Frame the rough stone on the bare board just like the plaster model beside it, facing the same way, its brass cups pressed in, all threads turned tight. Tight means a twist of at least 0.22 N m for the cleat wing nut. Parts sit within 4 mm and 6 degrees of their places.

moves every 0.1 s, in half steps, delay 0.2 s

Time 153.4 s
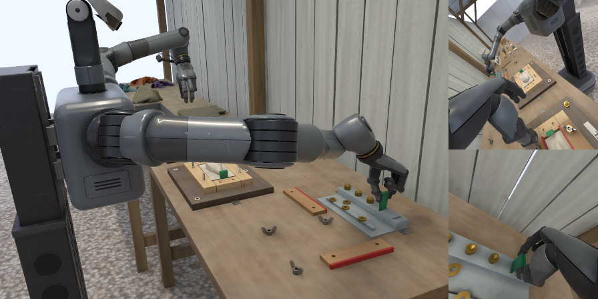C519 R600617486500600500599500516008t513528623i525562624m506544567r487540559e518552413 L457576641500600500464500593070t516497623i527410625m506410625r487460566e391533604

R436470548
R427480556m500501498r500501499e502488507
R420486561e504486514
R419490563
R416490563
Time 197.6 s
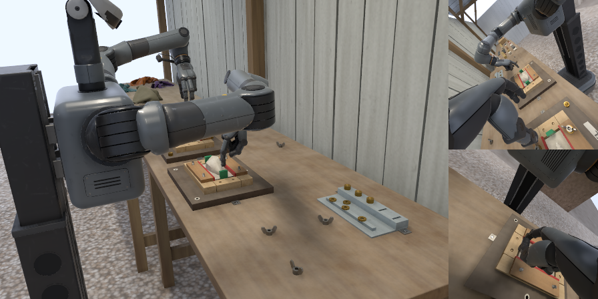C519 R508607546520598504405521477000t535577594i530610620m506540565r487537560e515549466 L457576641500600500464500593070t516497623i527410625m506410625r487460566e391532604

R500486500
R500492500
hold
hold
hold
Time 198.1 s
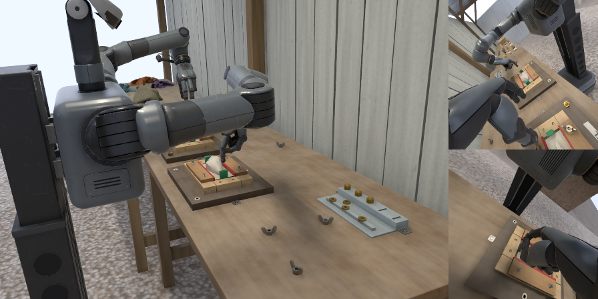C519 R508604546520598505405521477000t535577594i530610620m506540565r487537560e515548466 L457576641500600500464500593070t516497623i527410625m506410625r487460566e391532604

Rt500498502
Rt499484516i500499501m500501501
Rt494457529i500497502m500502505r500501502
Rt488431527i499496503m500502507r500501504
Rt484429511m500501506r500501504
Rt487451498m500502505r500502504
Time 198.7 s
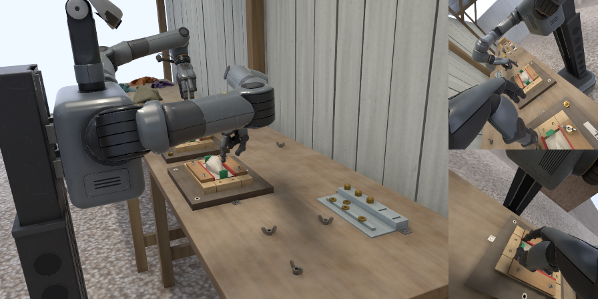C519 R508604546520598504405521477021t530537624i529608622m506542569r487538561e515548466 L457576641500600500464500593070t516497623i527410625m506410625r487460566e391532604

Rt493475495i500498501r500502504
hold
Rt499497499
Rm500500501
Rt500502501i500498501
R501498498500502500500t499507501i499492501
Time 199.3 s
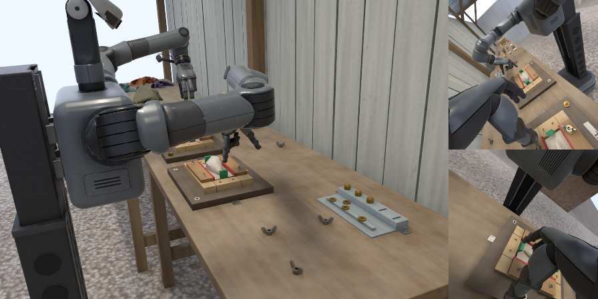C519 R508604546520598504405521477070t517487622i529605624m506544575r487540567e515548466 L457576641500600500464500593070t516497623i527410625m506410625r487460566e391532604

R505498497500504500500t500513502i499489501
R515500492500510500500t500513501i499488500
R524500486500518500500i499488494
R537498481500526503500i499488488
R546498476500532503500i500489485e513494466
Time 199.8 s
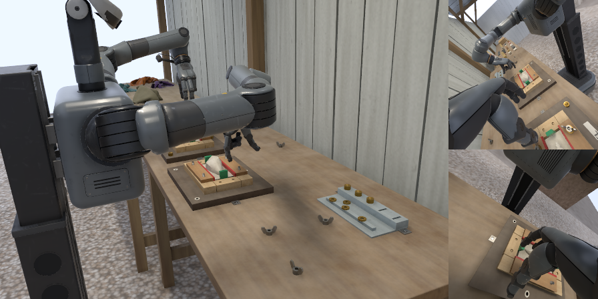C519 R511604544521598503403521484048t517501625i527588624m506543575r487540567e516548464 L457576641500600500464500593070t516497623i527410625m506410625r487460566e391532604

R551500473500534503500t499501496i499490490
R553502474500536503500t500507491i499490496
R553502474501538506500t500512484i499494499
R554502472502538504500t500510487i499495500
R554504472502538504500t500509492i500497500
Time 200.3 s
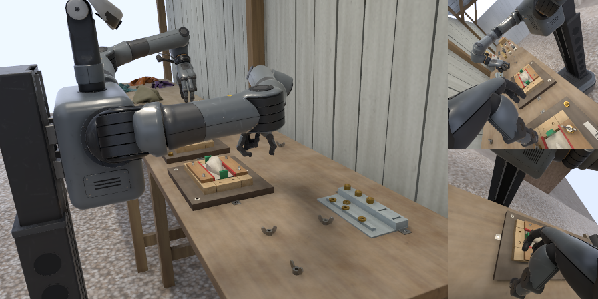C519 R525604537517599496403517517029t517511615i526571609m506543575r487540567e520549454 L457576641500600500464500593070t516497623i527410625m506410625r487460566e391532604

R553506471500538503500t500510498e507498464
R554506472500538503500t500502499i500496499e504496464
R554506472503536503500t500506498i499490496m500500497r500500498
R553508471503536503500t500501500i500501500m500501500r500500499
R553508471503538503500t500503500i500504501m500500501r500500501
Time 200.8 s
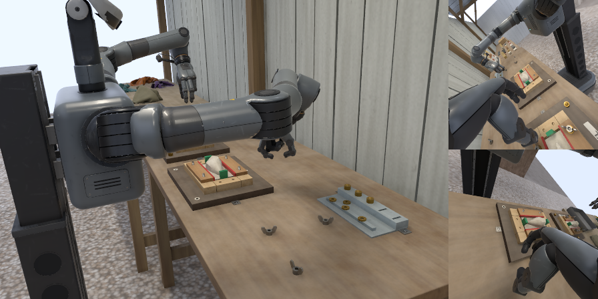C519 R540606529511599493415514551015t517522607i526564608m506544574r487540566e521549444 L457576641500600500464500593070t516497623i527410625m506410625r487460566e391532604

R554510472503538503500t500501501r500500501
R554512472503536503500
R554512472503536503500e501500474
R554512472502538501500
R551512473502538501500
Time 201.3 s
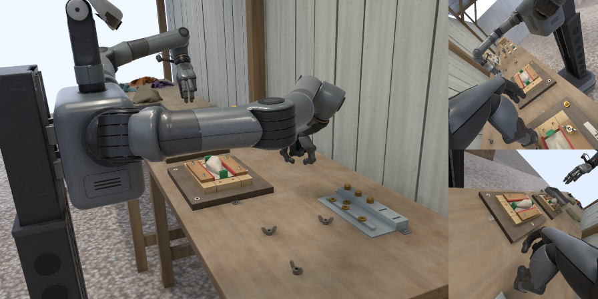C519 R555609521506600492438510578014t517525608i526568609m506544575r487540567e522551435 L457576641500600500464500593070t516497623i527410625m506410625r487460566e391532604

R553512471504538501500
R553512471504538501500
R553512471504536501500
R553514471503536500500
R553514471503538500500e501498483
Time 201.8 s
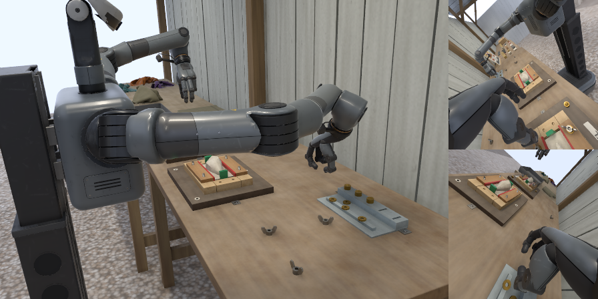C519 R569612514501600493470507595014t517525608i526568609m506544575r487540567e522552429 L457576641500600500464500593070t516497623i527410625m506410625r487460566e391533604

R553512471504538501500
R554512470506538499500
R553516471504538498500
R553514474503536500500
R551512473503536500500
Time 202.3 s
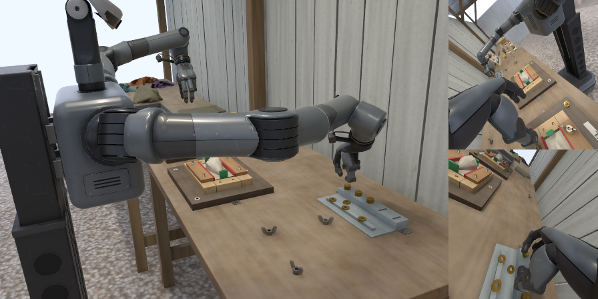C519 R584616506499600497506503600014t517525608i526568609m506544575r487540567e521553424 L457576641500600500464500593070t516497623i527410625m506410625r487460566e391532604

R547514474504534498500
R540522476503530497500
R531526482501522498500e502506504
R520526491501514498500e501504506
R511522496
